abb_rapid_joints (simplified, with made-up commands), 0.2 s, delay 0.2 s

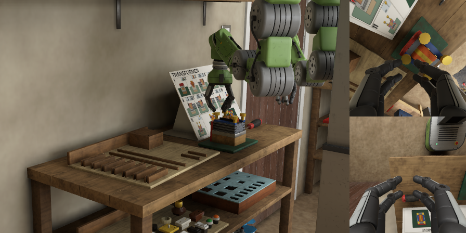R joints 51 -22 83 53 62 -151 -78, 332 -505 135, 0 0 -100, 0 100 0, 22, tips 18 -19 147, 18 19 147, -18 19 147, -18 -19 146. L joints -41 -1 85 22 51 -136 131, 434 -115 153, -1 1 -100, -78 -62 0, 23, tips 18 19 147, 18 -20 147, -18 -20 147, -18 20 147. Torso joints 766. Base. Camera -513 1476 536, 57 -79 -22, -81 -59 2
T_ROB_R: MoveAbsJ [50.6,-22.1,82.9,53.2,62.4,-150.8,-78.0], v10, fine, tool0;
T_ROB_R: g_MoveTo 22.3;
T_ROB_R: Set_thumb [18.3,-19.1,146.7];
T_ROB_R: Set_index [18.4,19.2,146.5];
T_ROB_R: Set_middle [-18.4,19.0,146.9];
T_ROB_R: Set_ring [-18.4,-18.8,146.4];
T_ROB_L: MoveAbsJ [-41.5,-0.7,84.9,22.2,51.0,-136.0,131.1], v10, fine, tool0;
T_ROB_L: g_MoveTo 23.3;
T_ROB_L: Set_thumb [18.3,19.5,146.7];
T_ROB_L: Set_index [18.4,-19.8,146.7];
T_ROB_L: Set_middle [-18.4,-19.7,146.6];
T_ROB_L: Set_ring [-18.4,19.7,146.7];
Set_torso [766.5];
Set_base [0.0,0.0,0.0];

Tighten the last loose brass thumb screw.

T_ROB_R: MoveAbsJ [50.6,-22.1,83.0,53.1,62.5,-150.9,-77.9], v10, fine, tool0;
T_ROB_R: g_MoveTo 22.6;
T_ROB_R: Set_thumb [18.3,-19.9,146.3];
T_ROB_R: Set_index [18.4,19.5,146.6];
T_ROB_R: Set_middle [-18.4,19.1,146.6];
T_ROB_R: Set_ring [-18.4,-18.9,147.0];
T_ROB_L: MoveAbsJ [-41.3,-1.9,85.5,21.0,48.5,-132.2,143.7], v40, fine, tool0;
T_ROB_L: g_MoveTo 23.7;
T_ROB_L: Set_thumb [18.0,19.8,146.1];
T_ROB_L: Set_index [18.4,-19.9,146.7];
T_ROB_L: Set_middle [-18.4,-20.2,146.6];
T_ROB_L: Set_ring [-18.4,20.5,146.7];
Set_base [0.0,-0.2,0.0];
